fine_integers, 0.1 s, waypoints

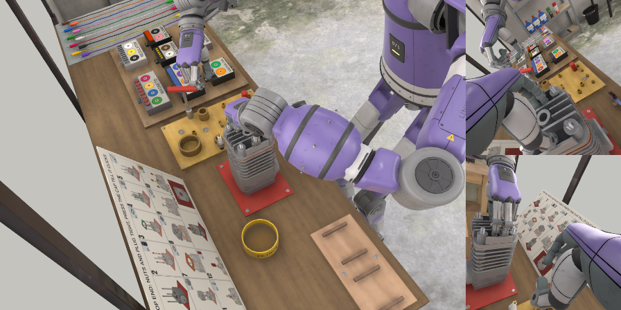R 493 -174 225, -5 32 -94, 69 69 20, 12, tips 17 26 106, 18 64 107, 6 43 73, -10 40 65. L 463 2 199, 0 -7 -100, -2 100 -7, 48, tips 15 -16 124, 24 -78 126, 6 -79 125, -10 -41 66. Base. Camera 678 537 891, -18 -57 -80, -89 43 -11
49269,-17403,22490,-10870,-27378,-4309,1217,1698,2642,10567,1775,6387,10675,610,4330,7320,-1043,4046,6544,46271,221,19886,390,-31387,1116,4790,1486,-1603,12429,2389,-7838,12572,638,-7948,12474,-1015,-4059,6588,0,0,0

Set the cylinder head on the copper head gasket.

49075,-17408,21733,-10870,-27377,-4312,812,1724,2853,10535,1766,6318,10655,606,4337,7331,-1043,4038,6545,46275,180,19782,374,-31375,1055,5175,1487,-1422,12440,2387,-7835,12572,637,-8451,12669,-1019,-4104,6441,1,15,4
